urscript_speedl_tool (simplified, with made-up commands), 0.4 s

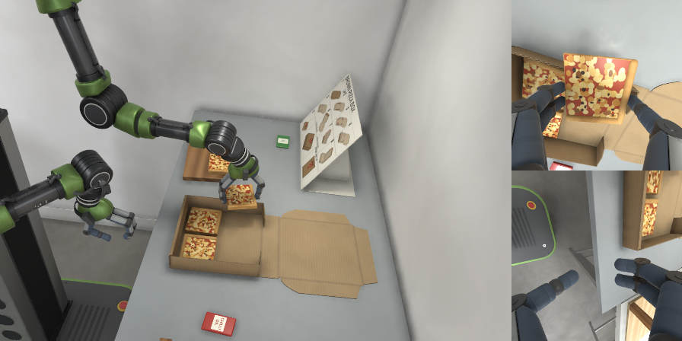R -282 912 768, 46 89 -3, 89 -46 -5, 45, tips 0 -32 130, 12 31 131, -12 31 131. L 39 916 964, 0 100 1, 99 0 17, 87, tips 0 53 146, 12 -52 147, -12 -52 147. Base. Camera 1828, 6 64 76, 100 -9 0

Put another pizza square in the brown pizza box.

right: speedl(in_tool([-0.001, 0.000, 0.000, 0.00, 0.00, 0.00]), a=5)
right: rq_move(163)
right: set_thumb([0.000, 0.000, 0.000])
right: set_index([0.000, 0.000, 0.000])
right: set_middle([0.000, 0.000, 0.000])
left: speedl(in_tool([-0.079, 0.019, 0.092, 0.01, 0.00, 0.32]), a=5)
left: rq_move(109)
left: set_thumb([0.000, 0.000, 0.000])
left: set_index([0.000, 0.000, 0.000])
left: set_middle([0.000, 0.000, 0.000])
set_base([0.000, 0.000, 0.000])
